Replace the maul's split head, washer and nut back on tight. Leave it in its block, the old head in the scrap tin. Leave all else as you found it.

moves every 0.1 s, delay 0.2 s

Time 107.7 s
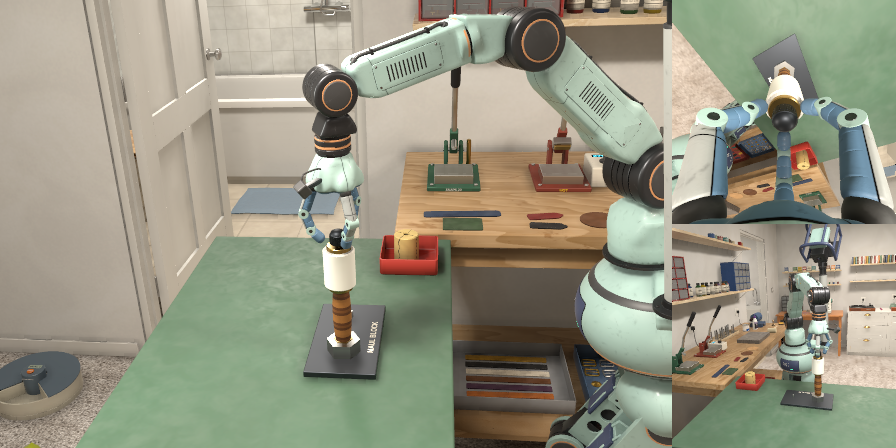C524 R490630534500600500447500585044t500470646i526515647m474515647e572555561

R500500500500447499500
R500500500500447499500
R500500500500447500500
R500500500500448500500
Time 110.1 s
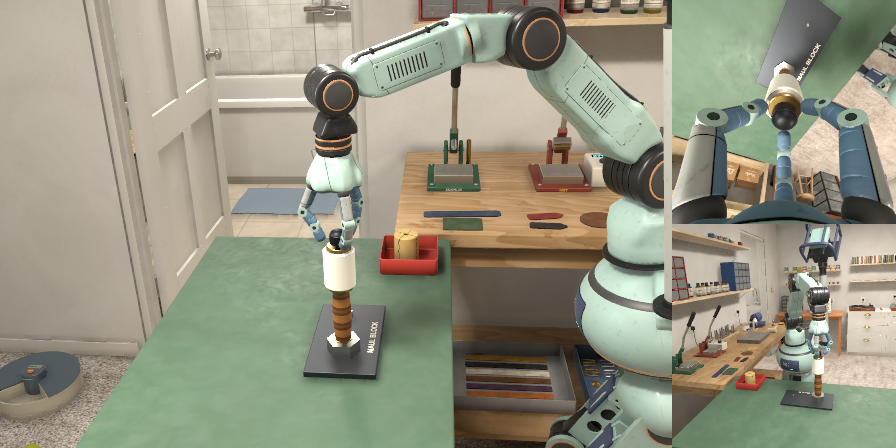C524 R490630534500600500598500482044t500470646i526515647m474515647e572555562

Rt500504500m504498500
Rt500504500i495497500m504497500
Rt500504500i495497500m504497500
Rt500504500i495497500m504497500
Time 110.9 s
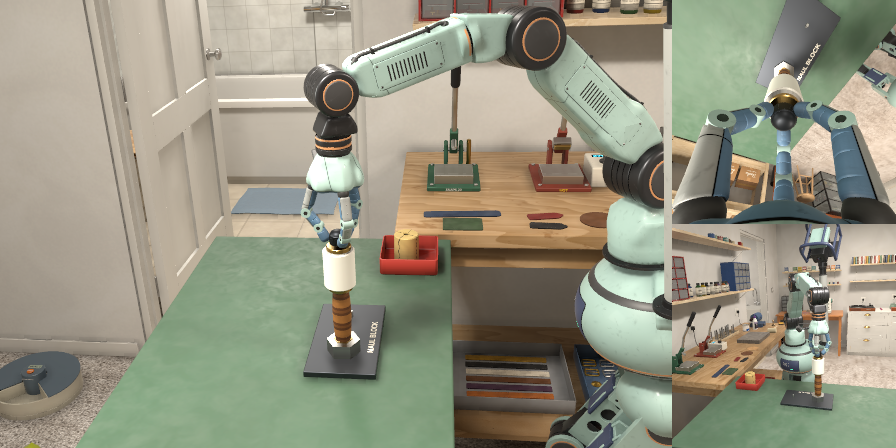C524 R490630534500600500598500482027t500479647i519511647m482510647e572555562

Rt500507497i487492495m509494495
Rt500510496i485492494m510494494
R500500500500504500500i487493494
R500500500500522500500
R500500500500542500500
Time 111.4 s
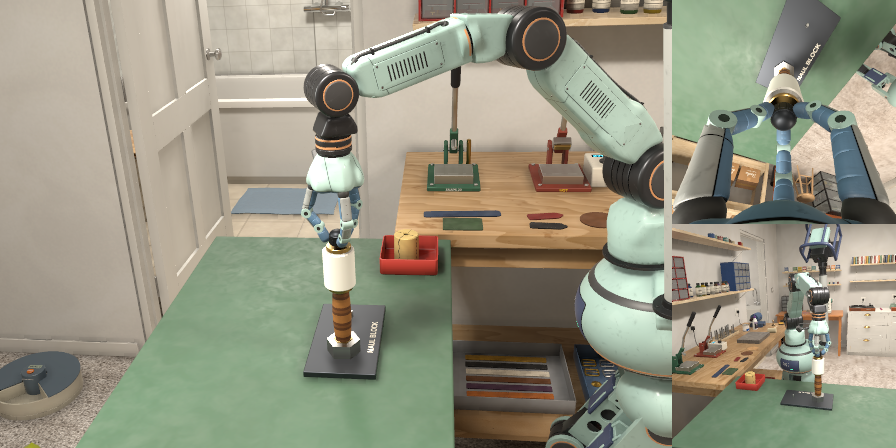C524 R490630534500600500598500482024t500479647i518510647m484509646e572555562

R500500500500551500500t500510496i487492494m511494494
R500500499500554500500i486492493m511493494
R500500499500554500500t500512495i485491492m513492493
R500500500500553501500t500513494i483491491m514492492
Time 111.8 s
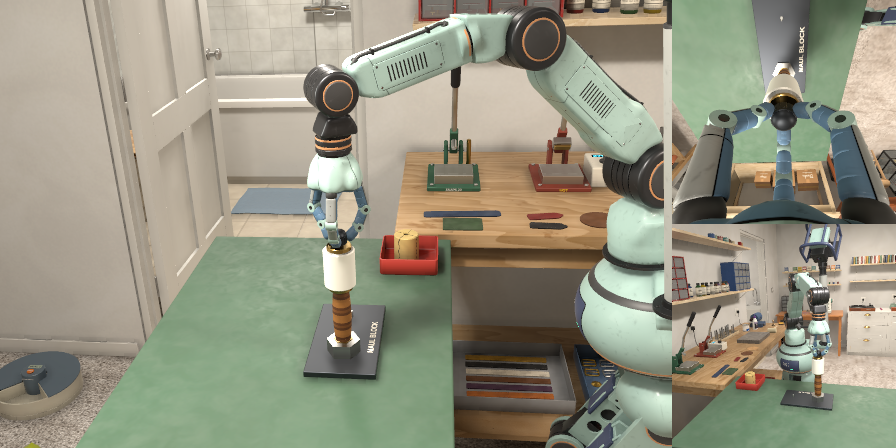C524 R490630534500600500570500428024t500479646i518510647m484509646e572555562

R500500500501554501500
R500500500500554500500
R500500500500553500500m514491492
R500500500500554500500
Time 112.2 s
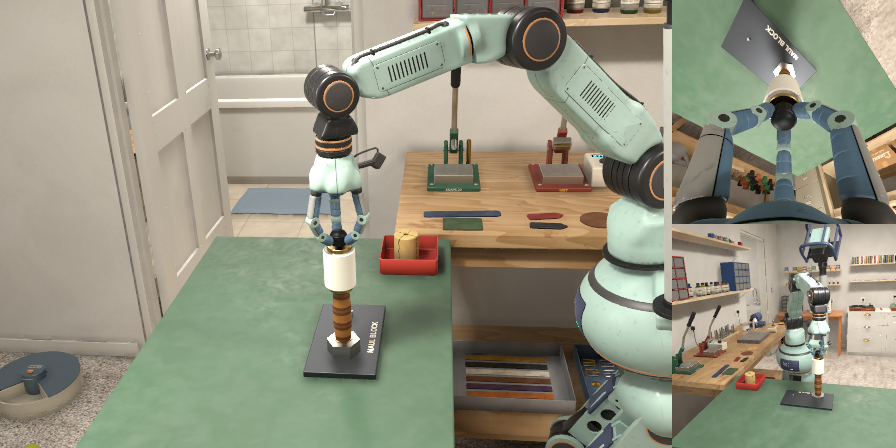C524 R490630534499600501498501400023t500479646i517510646m484509646e572555561

R500500499500554501500
R500500500500554501500
R500500500500553501500
R500500500500554500500
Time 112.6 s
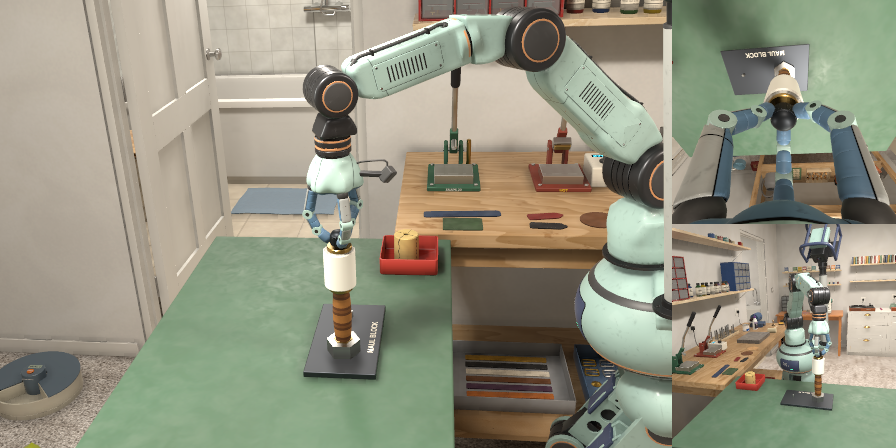C524 R490630534500600501427500431023t500479646i517510646m484509646e572555561

R500500499500554500500
R500500500500554501500
R501500500500553501500
R501500500500554501500
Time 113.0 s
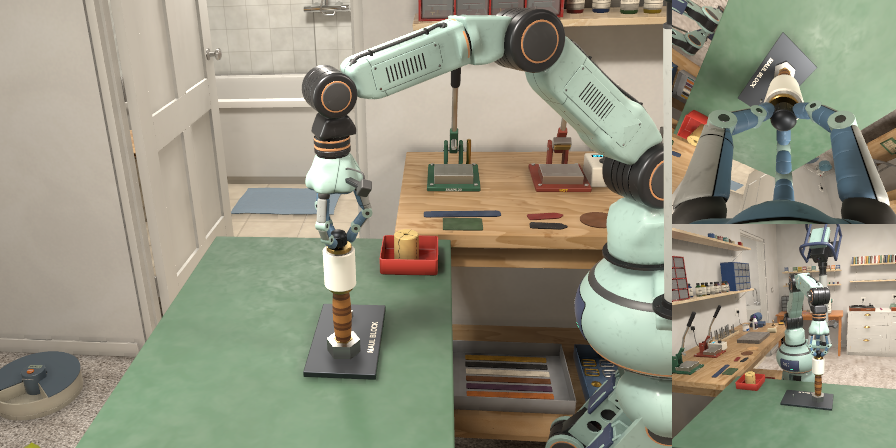C524 R490630534500600501400500504023t500479646i517510646m484509646e572555561

R500500500500553500500
R500500500500554500500
R500500500500553501500
R500500499500553501500
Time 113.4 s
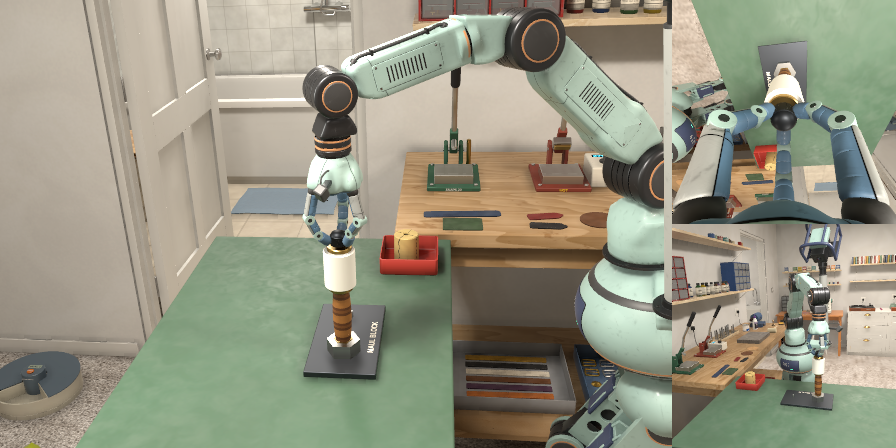C524 R490630534501600500434500575023t500480646i517510646m484509646e572555561

R500500499500553500500
R500500500500553500500
R500500500500553501500
R500500500500553501500
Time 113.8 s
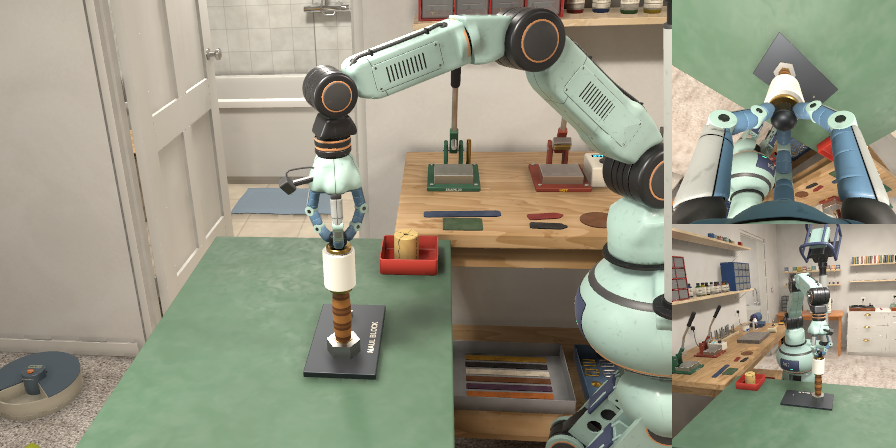C524 R490630534501600500507500600023t500480646i517510646m484509646e572555561

R500500500500554500500i484489492
R500500500500550500500
R500500500500532500500
hold
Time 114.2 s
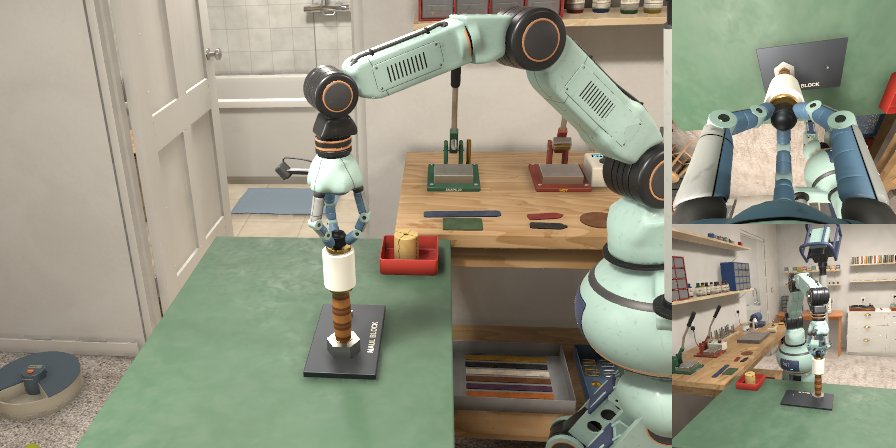C524 R490630534500600499576500565023t500480646i518510646m484509646e572555562

hold
R500500500500500500500
hold
Rt500510496i487493494m511493495
R500500499500499500500t500503498i496497498m504498498
R500500499500497500500t500499500i501500500m499501500
R500500500500492500500t500497500i503501500m497501500
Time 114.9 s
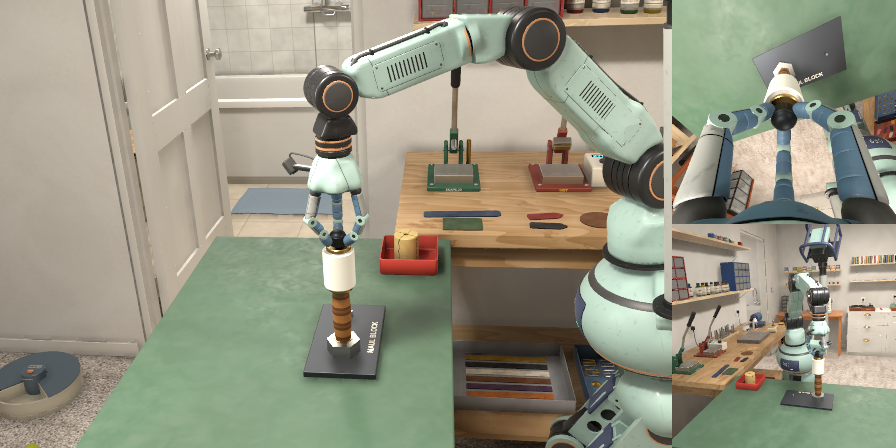C524 R490630534500600499586500550024t500479646i518510647m484509646e572555562

R500500500500486500500t500495500i504502500m496502500
R500500500500472500500t500491500i508505500m491505500
R500500500500456499500t500494500m493505500
R500500500500449499500
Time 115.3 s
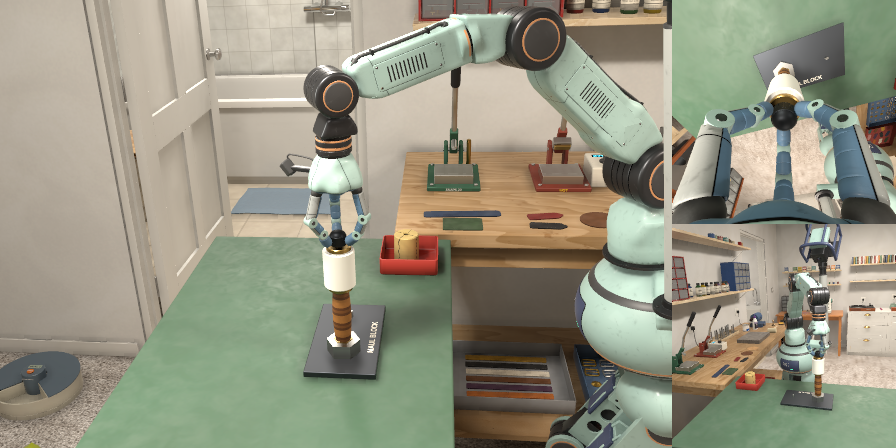C524 R490630534500600500580500560030t500476646i520512647m481510646e572555562

R499500500500448500500i501501499
R499500500500448500500
R500500500500448500500
R500500500500448499500
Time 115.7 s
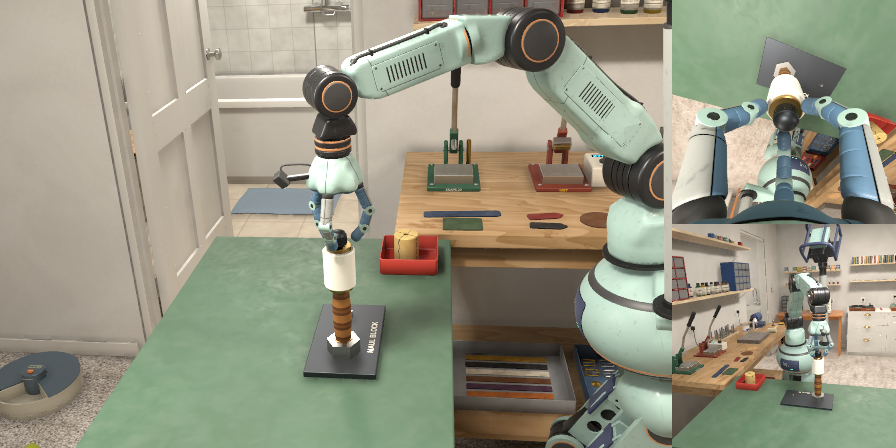C524 R490630534500600500522500598044t500470646i527516647m474515646e572555561

R500500500500448499500
R500500500500448499500
R500500500500448500500
R500500500500447500500
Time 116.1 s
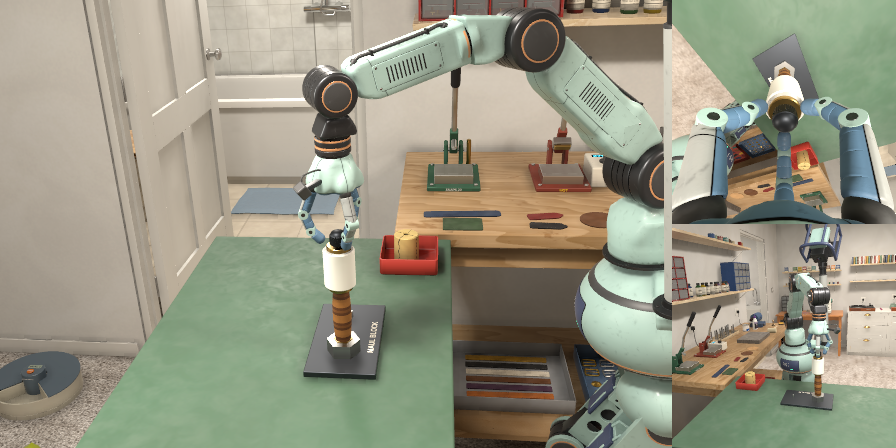C524 R490630534500600500448500585044t500470646i526515646m474515646e572555561

R500500500500448499500
R500500500500448499500
R500500500500449499500
R500500500500449499500
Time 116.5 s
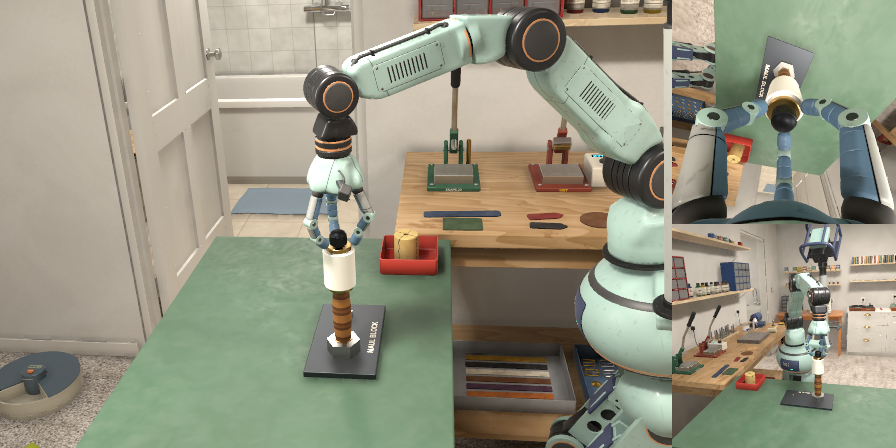C524 R490630534500600501403500524044t500470646i526515646m474515646e572555561

R500500500500447499500
R500500500500448500500
R500500500500448500500
R500500500500448499500
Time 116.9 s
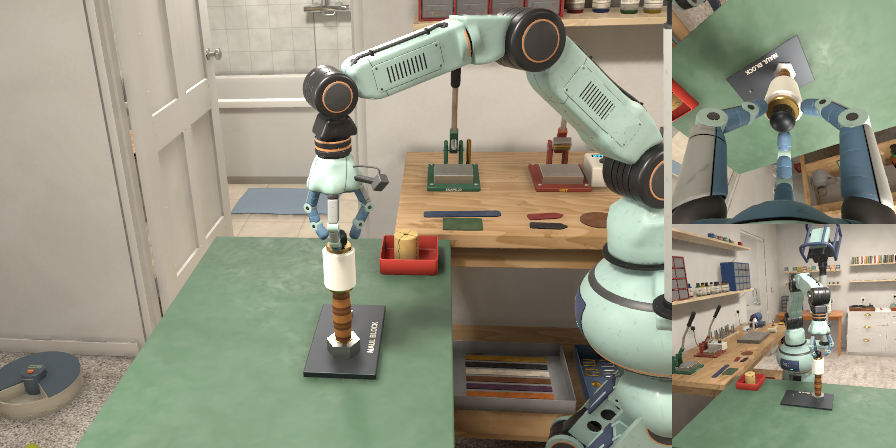C524 R490630534500600501414500450044t500470646i526515646m474515646e572555561

R500500500500447499500
R500500500500447499500
R500500500500448500500
R500500500500449500500
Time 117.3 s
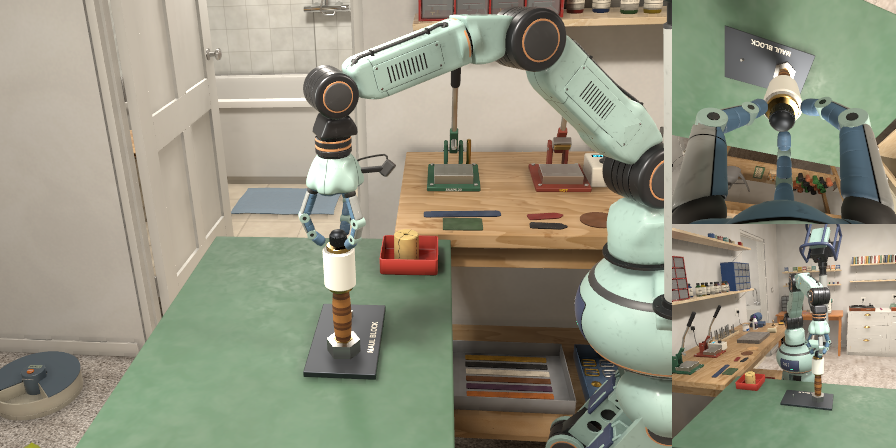C524 R490630534500600500473500404044t500470646i526515646m474515646e572555561

R500500500500448499500
R500500500500447499500
R500500500500448500500
R500500500500448500500
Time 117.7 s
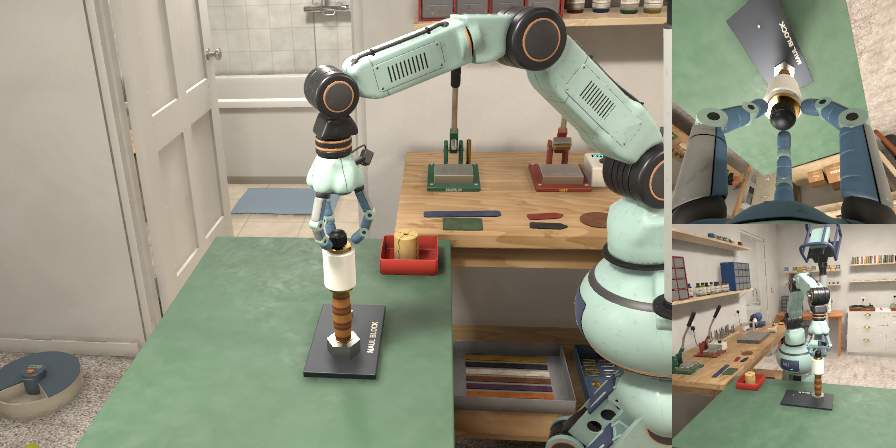C524 R490630534500600500548500412044t500470646i526515646m474515646e572555561

R501500500500452499500
R500500500500470499500
R500500500500488500500
R500500500
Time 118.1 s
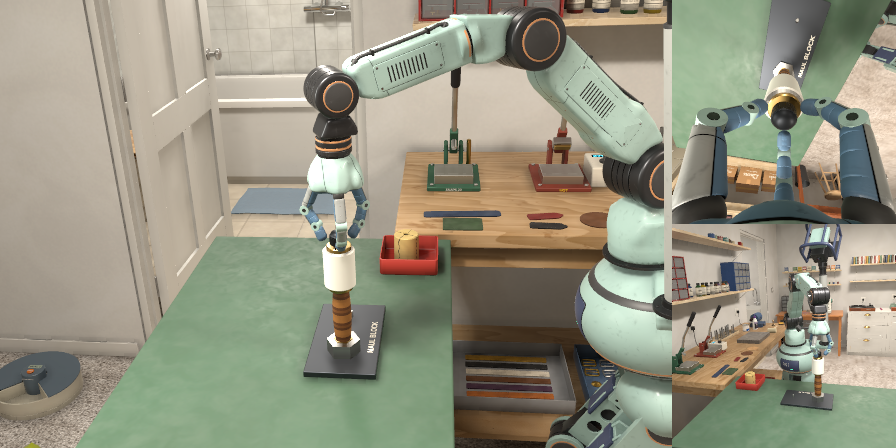C524 R490630534500600500595500470044t500470646i526515646m474515646e572555561

hold
Rt500504500i497498500m504498500
hold
Rt500504500m504498500
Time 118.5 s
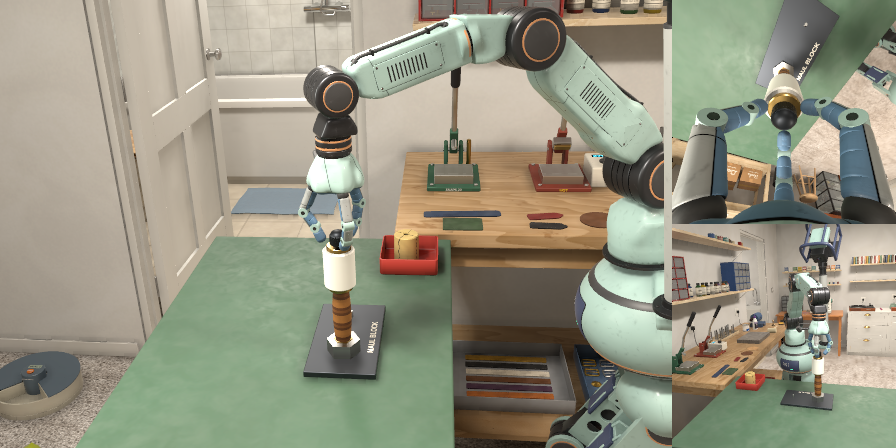C524 R490630534500600500598500480044t500470646i526515646m474515646e572555561

Rt500504500i497498500m504497500
Rt500504500i497498500m504497500
Rt500504500
Rt500504500i497498500m504498500
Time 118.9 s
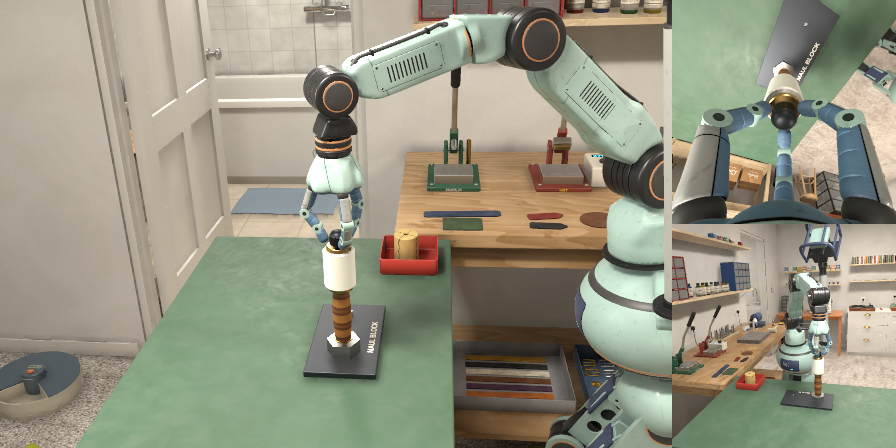C524 R490630534500600500598500480034t500476646i523513646m479512646e572555561

Rt500499500i497498500m504498500
Rt500499500m504498500
Rt500501500i501500500m501500500
Rt500507498i494497498m506497497
Rt500512496i488493495m512493494
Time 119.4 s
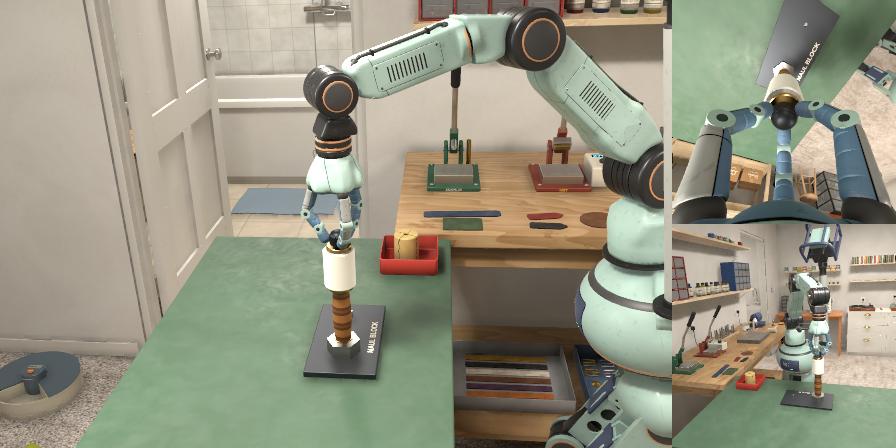C524 R490630534500600500598500480028t500477647i521511646m483510647e572555561

R500500500500504500500t500510496
R500500500500522500500
R500500500500542501500i489494495m510494495
R500500500500552501500
R500500500500554500500i488494494m510494494
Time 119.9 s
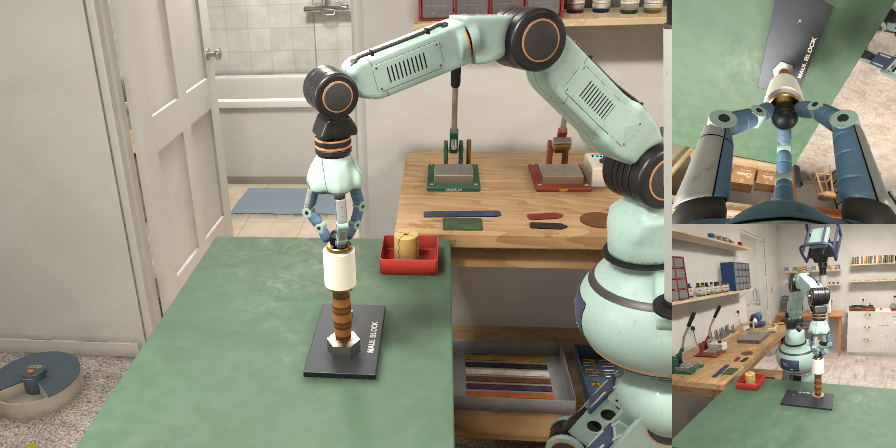C524 R490630534500600500591500459025t500479646i520511646m485509646e572555561

R500500500500553500500t500511495i486493493m512493493
R500500500500552500500i484492492m513492492
R501500500500553501500t500512494m514491492
R500500500500553501500
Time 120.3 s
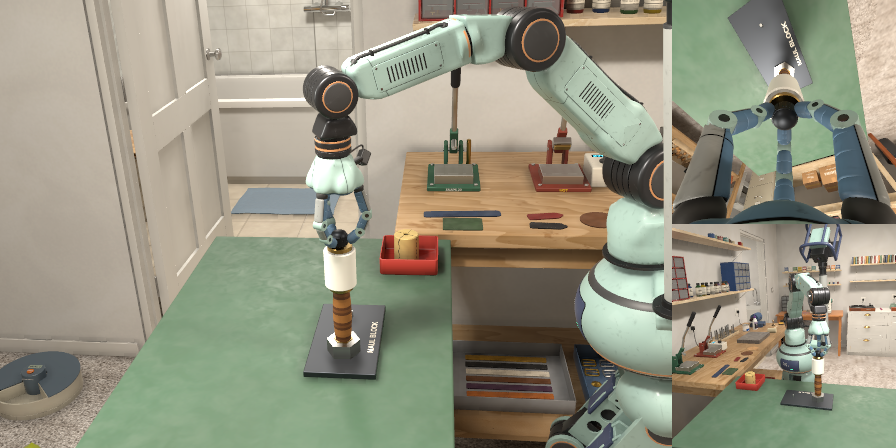C524 R490630534500600500535500406024t500480646i519511646m485509646e572555561

R500500500500553500500
R500500500500554500500
R500500500500554501500
R500500499500554501500
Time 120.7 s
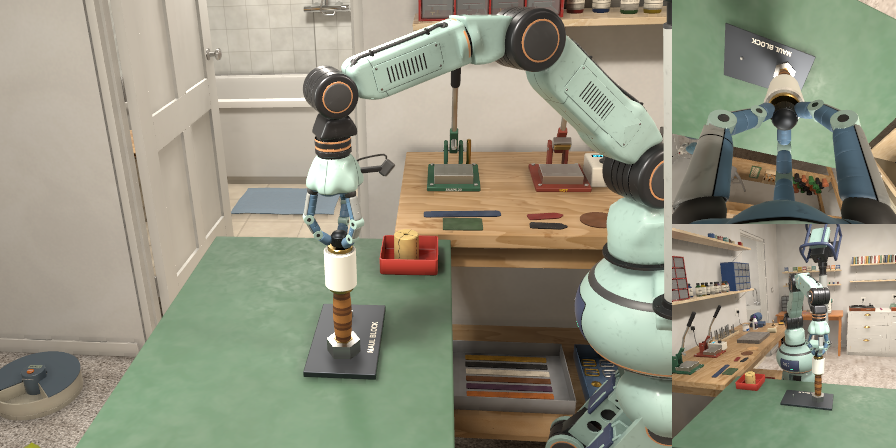C524 R490630534500600500458500409024t500480646i519511646m485509646e572555561

R500500499500552500500
R500500500500552500500
R500500500500553501500
R500500500500553501500t500512495i484491492m514493493
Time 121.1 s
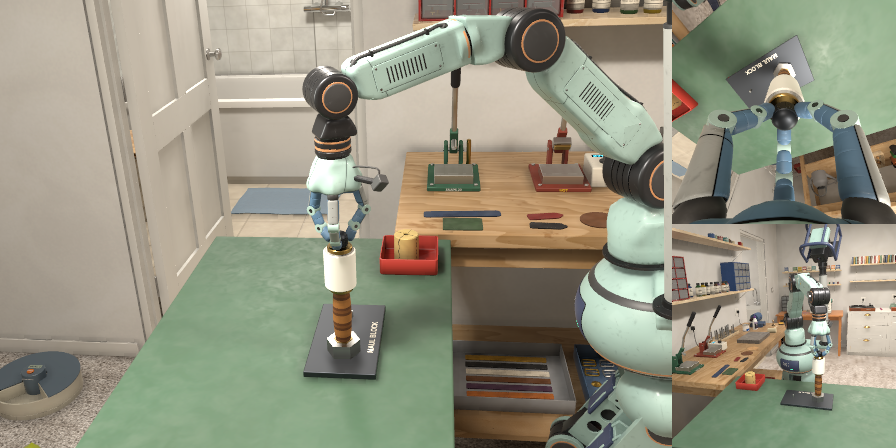C524 R490630534500600500406500467024t500480646i519511646m485509646e572555561

R500500500500554501500
R500500500500553500500
R500500500500552500500
R500500500500552501500
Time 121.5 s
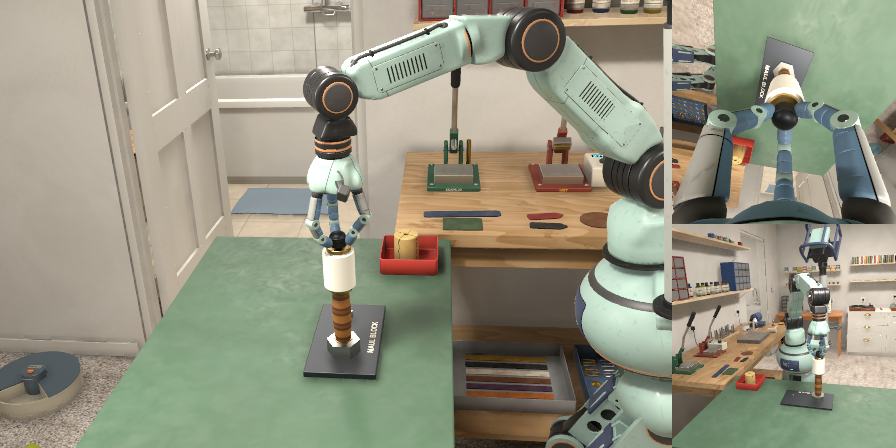C524 R490630534500600500410500544024t500480646i519511646m485510646e572555561

R500500500500554501500
R500500500500553500500
R500500500500554500500
R500500500500553501500
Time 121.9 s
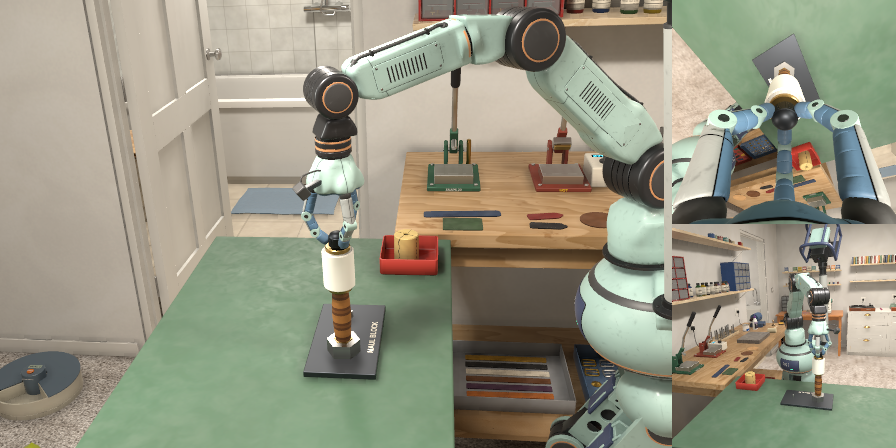C524 R490631534500600500468500595024t500480646i519511646m485510646e572555561

R500500500500553501500
R500500500500554500500
R500500500500553500500
R500500500500550500500
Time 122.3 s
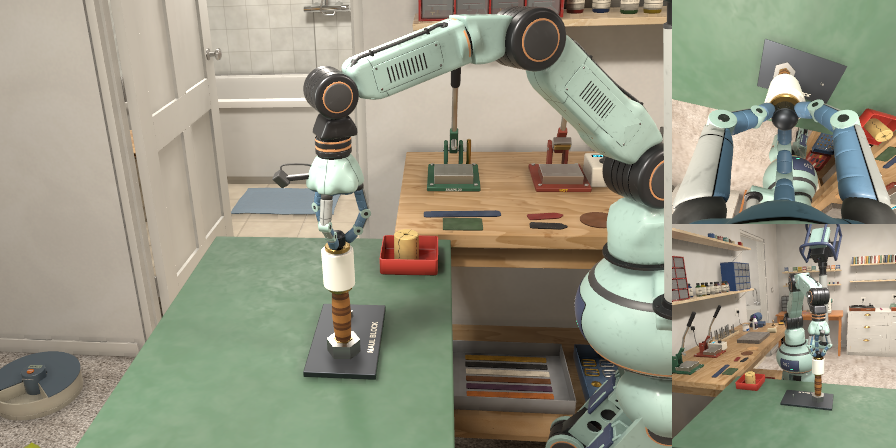C524 R490631534500600500545500589024t500480646i519511646m485510646e572555562

R500499500500531500500
hold
hold
hold
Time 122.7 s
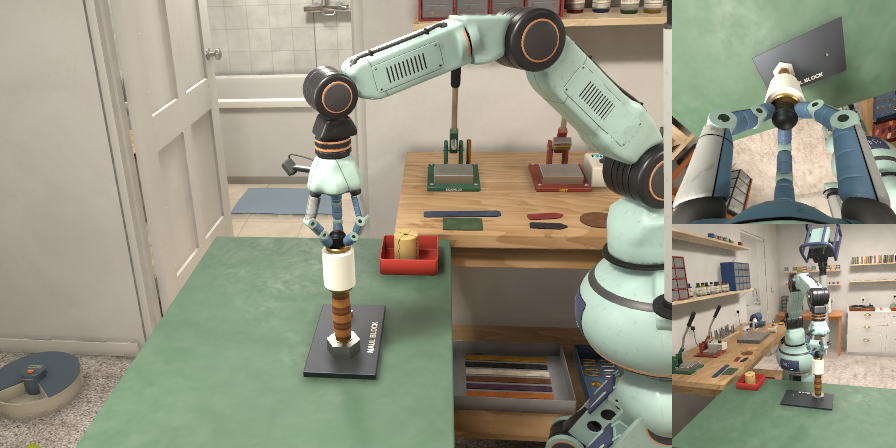C524 R490631534500600499586500550024t500480646i519511646m485510646e572555562

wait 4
R500499500500499500500t500506498i491496497m507496497
R500499500500497500500t500499500i499500500m501500500
R500499500500493500500t500498500i502501500m498501500
R500499500500486500500t500496500i504502500m497502500
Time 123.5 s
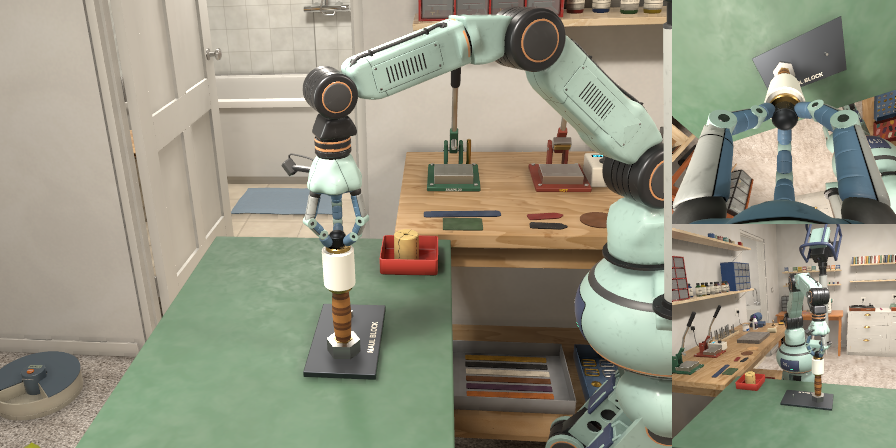C524 R490631534500600499586500551024t500480646i519511646m485510646e572555562

R500500500500470500500t500492500i507503500m491505500
R500500500500456500500i507503500m490505500
R500500500500449500500i503502500m492504500
R500500500500446500500m497501500
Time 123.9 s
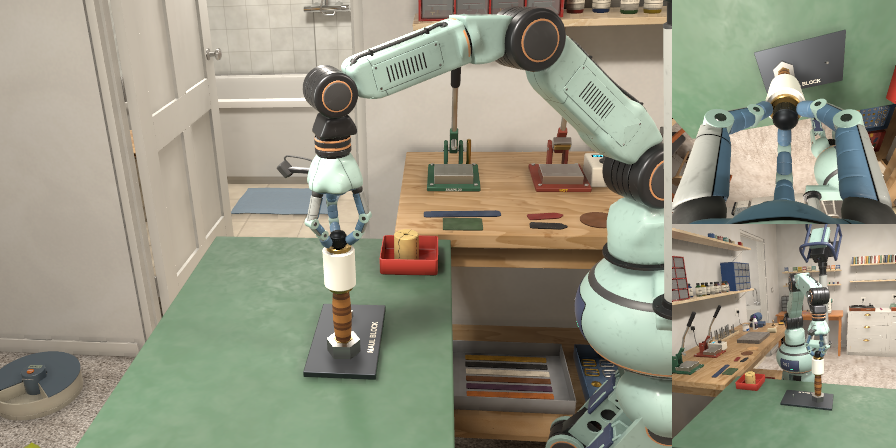C524 R490630534500600500570500571033t500475646i523513646m481512646e572555561

R500500500500447499500
R500500500500447499500
R500500500500447500500
R500500500500447500500
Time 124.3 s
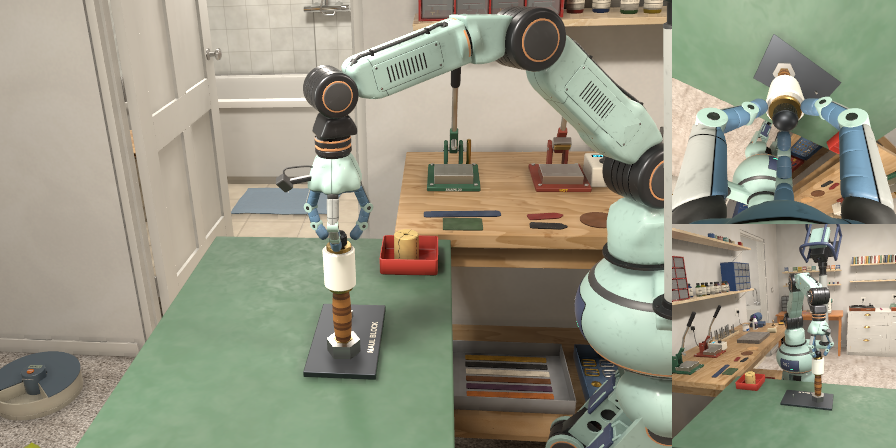C524 R490630534500600500500500600044t500470646i526515646m474515647e572555561

R500500500500446499500
R500500500500447499500
R500500500500447499500
R500500500500446500500
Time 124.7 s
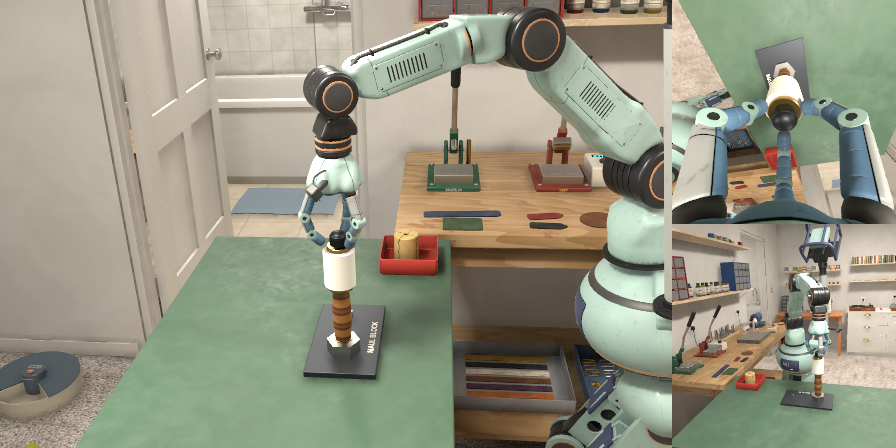C524 R490630534500600500429500571044t500470646i526515646m474515646e572555561

R500500500500446500500
R500500500500446499500
R500500500500446499500
R500500500500447499500
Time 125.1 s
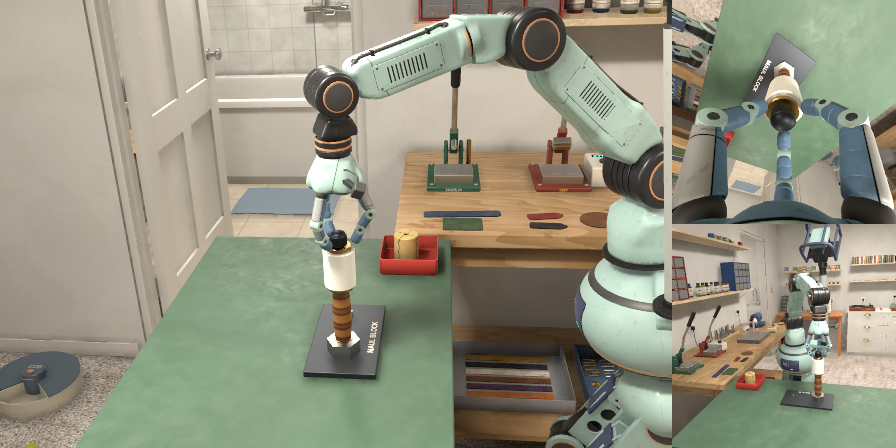C524 R490630534499600500400499499044t500470646i526515646m474515646e572555561

R500500500500447499500
R500500500500447500500
R500500500500446500500
R500500500500446499500
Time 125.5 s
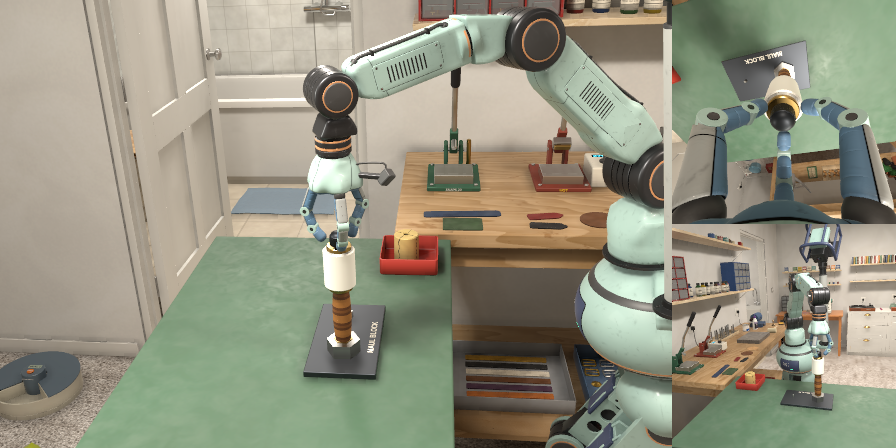C524 R490630534500600500431500428044t500470646i526515646m474515646e572555561

R500500500500447499500
R500500500500447500500
R500500500500446500500
R500500500500446499500
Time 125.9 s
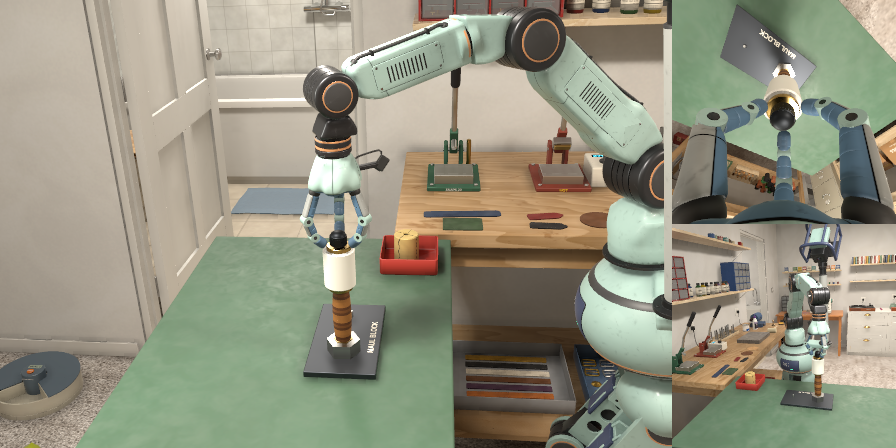C524 R490630534500600500503500400044t500470646i526515646m474515646e572555561

R500500500500447499500
R500500500500447500500
R500500500500446500500
R500499500500449500500
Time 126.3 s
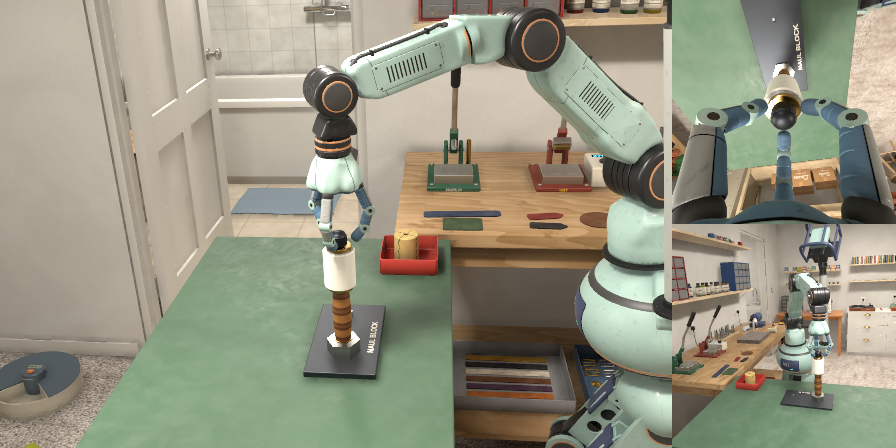C524 R490630534500600500573500432044t500470646i526515646m474515646e572555561

R500500500500469500500
R500500500500488500500
hold
hold
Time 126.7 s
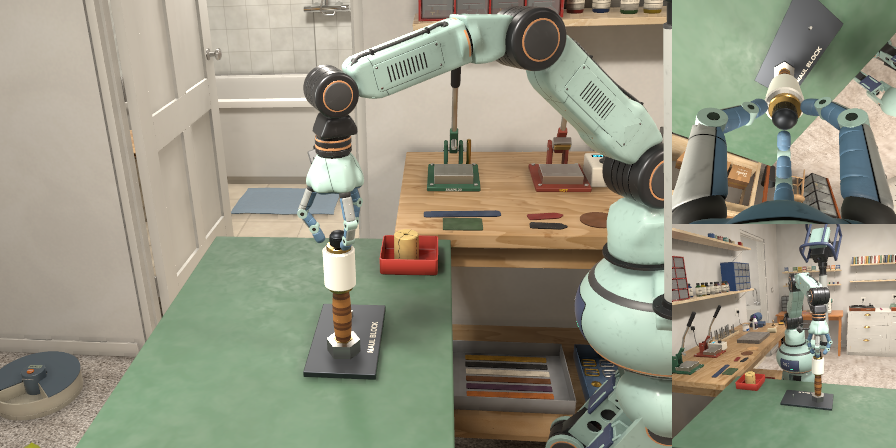C524 R490630534500600500600500492044t500470646i526515646m474515646e572555561

hold
hold
hold
R500501500
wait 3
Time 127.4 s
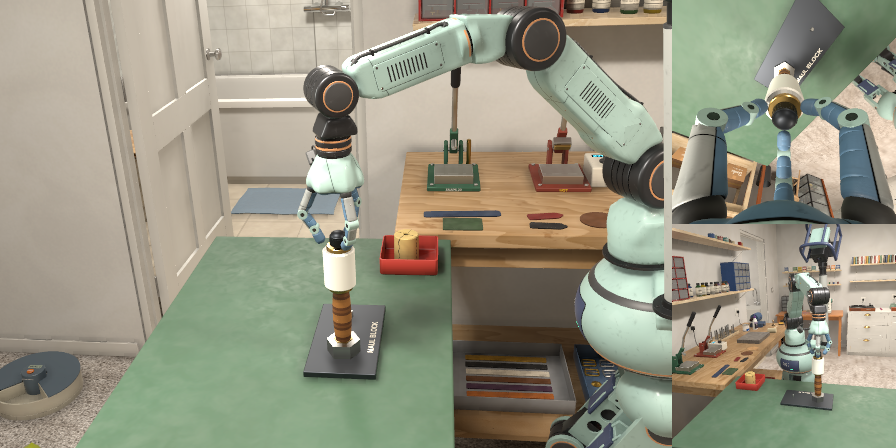C524 R490630534500600500600500494044t500470646i526515646m474515646e572555561

Rt500505500i496497500m504498500
hold
Rm504498500
Rt500505500i496498500m504498500
Ri496498500m504498500
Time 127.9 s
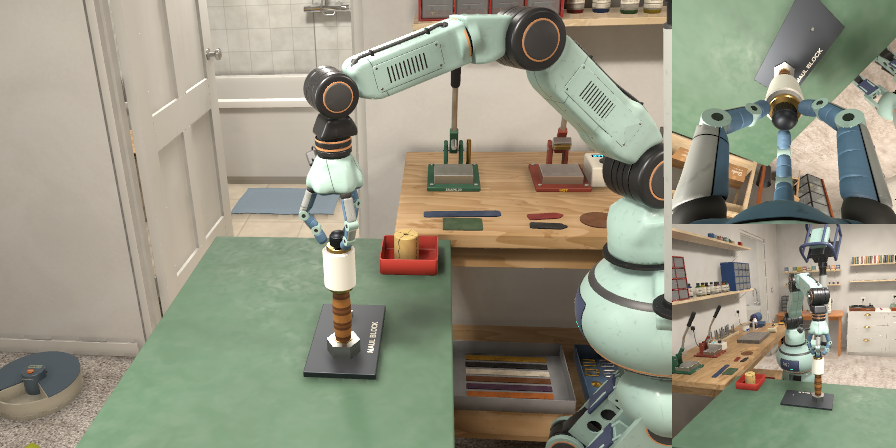C524 R490630534500600500600500494037t500474646i523513647m477513647e572555561

Rt500504500i496498500m504497500
Rt500505500i496497500m504497500
Rt500499500i500499500m504497500
Rt500499500m504498500
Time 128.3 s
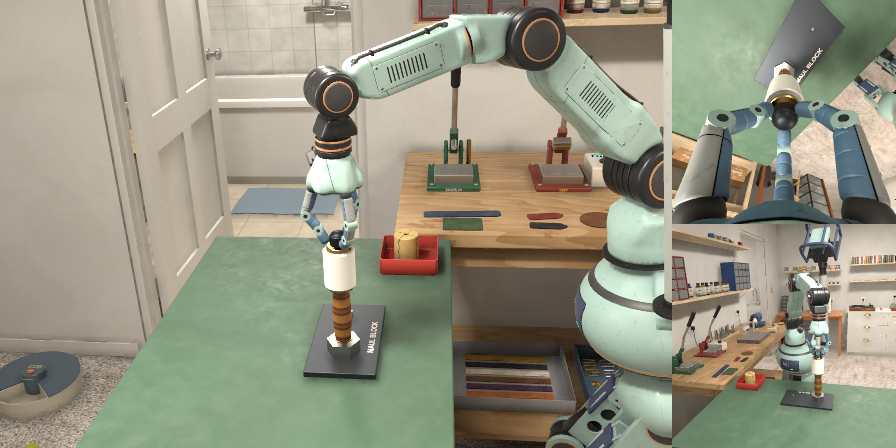C524 R490630534500600500600500494028t500478647i520512647m481511647e572555561

Rt500506497i492495496m507496496
Rt500517493i480489489m518490489
R500500500t500521490i475486485m523487485
R500499500500512500500
R500499500500534500500t500518491
R500499500500549500500m521488487
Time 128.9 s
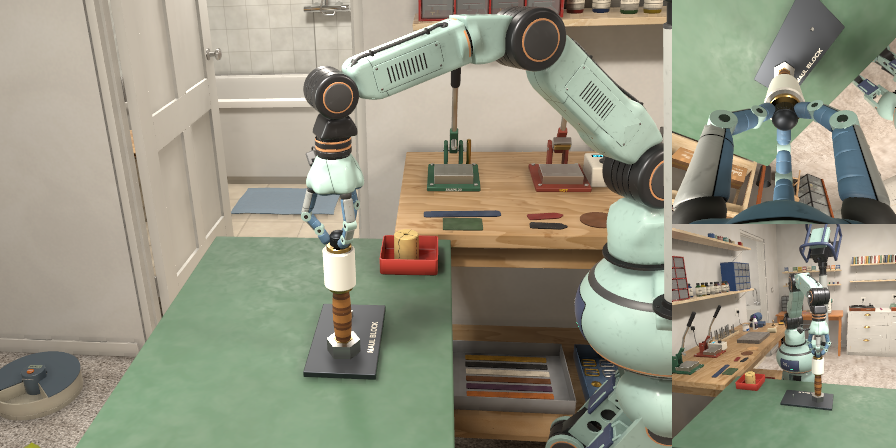C524 R490631534500600500600500494024t500480646i518511646m484509646e572555561

R500499500500554501500t500519490i475485484m522487485
R501499500500554501500t500522489i472484482m525485483
R501499500500555500500t500524487i469482479m528483480
R501499500500556500500t500525485i468482477m529483478
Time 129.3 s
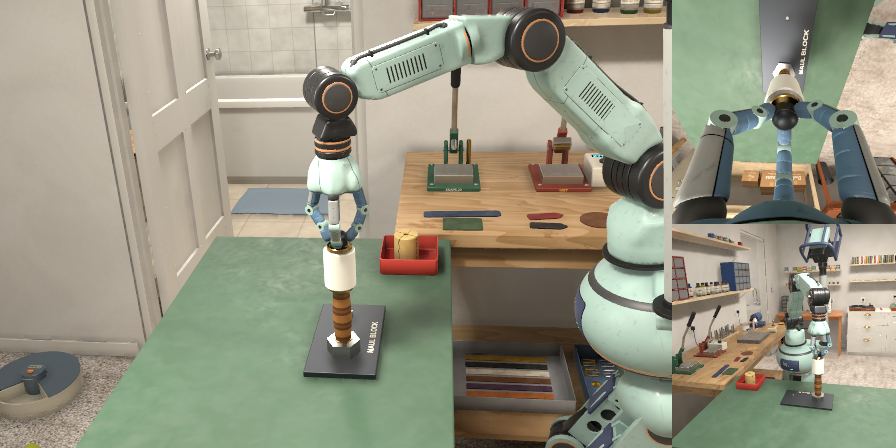C524 R490631534500600500577500436023t500480646i519511646m485509646e572555561

R500499499500555500500
R500499499500554501500t500525486i468483478
R500499500500555501500
R501499500500555500500
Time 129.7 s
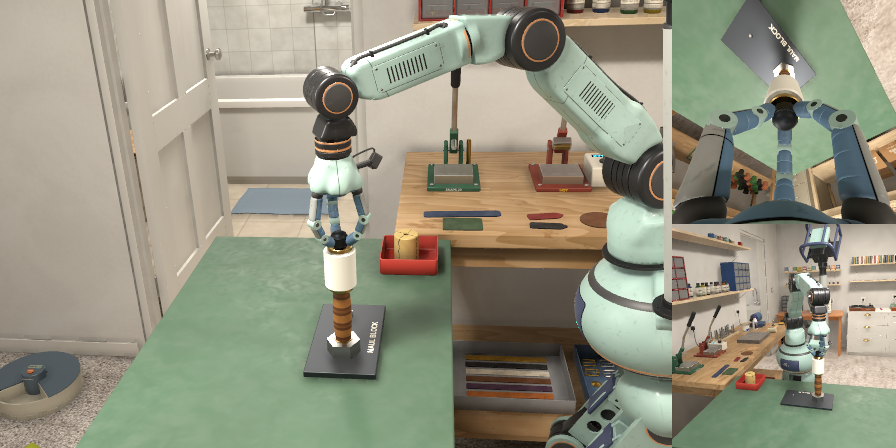C524 R490631534500600500507500400023t500481646i519510646m485510645e572555561

R500499500500556500500i467483477m528481478
R500499500500555501500
R500499500500554501500
R501499500500555501500
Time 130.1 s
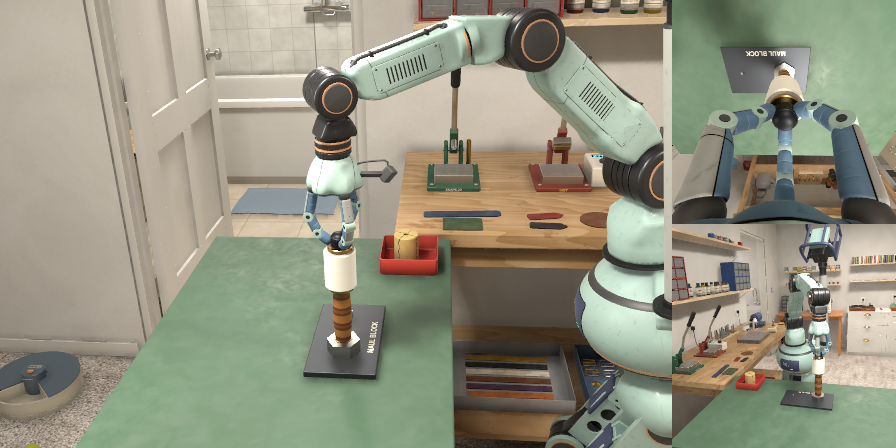C524 R490631534500600500432501427022t500481646i519510646m485510645e572555561

R500499500500554500500
R500499500500555500500
R500499500500555501500i467484477
R500499500500554501500
